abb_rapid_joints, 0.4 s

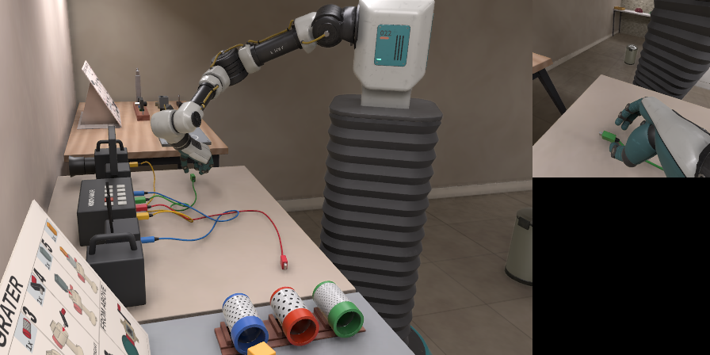R joints -20 67 87 83 -108 -115, 121 -564 45, -37 -29 -88, -53 85 -5, 30, tips 15 24 124, 23 69 125, 6 68 125, -10 40 66, -21 39 60. Torso joints 417. Base. Camera 1476 -49 503, -93 -19 -32, -22 98 4
MoveAbsJ [-20.1,66.5,87.1,82.6,-108.5,-115.3], vmax, fine, tool0;
g_MoveTo 30.0;
Set_thumb [15.3,23.7,124.0];
Set_index [23.4,69.0,125.0];
Set_middle [6.4,68.4,125.4];
Set_ring [-9.6,40.2,66.1];
Set_little [-20.9,39.4,59.8];
Set_torso [416.8];
Set_base [0.0,0.0,0.0];

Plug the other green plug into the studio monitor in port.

MoveAbsJ [-18.1,61.2,82.6,75.8,-109.1,-119.4], vmax, fine, tool0;
g_MoveTo 19.3;
Set_thumb [15.3,28.3,124.0];
Set_index [23.4,62.7,125.1];
Set_middle [6.4,60.6,125.4];
Set_little [-20.7,39.4,60.0];
